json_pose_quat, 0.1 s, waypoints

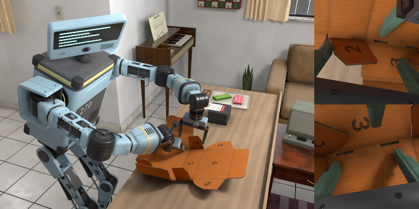R 514 58 18, -3 63 -77, 100 4 0, 90. L 597 99 73, -12 -1 -99, -99 -3 12, 109. Base. Camera 942 -1133 935, -35 81 -47, 92 38 -2
{"right": {"position": [0.514, 0.058, 0.018], "rotation": [0.243, -0.652, -0.679, -0.234], "gripper": 0.090}, "left": {"position": [0.597, 0.099, 0.073], "rotation": [0.047, 0.718, -0.693, -0.041], "gripper": 0.109}, "base": [0.000, 0.000, 0.000]}

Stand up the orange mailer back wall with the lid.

{"right": {"position": [0.513, 0.058, 0.000], "rotation": [0.235, -0.659, -0.678, -0.223]}, "left": {"position": [0.567, 0.098, 0.088], "rotation": [0.053, 0.719, -0.691, -0.046], "gripper": 0.108}}
